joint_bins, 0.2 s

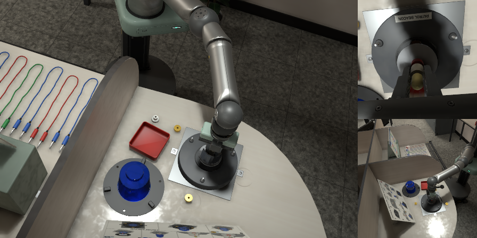R joints -22 77 -71 36 67 90 20, 758 70 100, -1 0 -100, 53 85 0, 21. Torso joints 438. Base. Camera 1218 -300 1169, -47 23 -85, 25 96 12

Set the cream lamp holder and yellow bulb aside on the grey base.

119 121 127 144 125 128 122 0 128 128 128 128
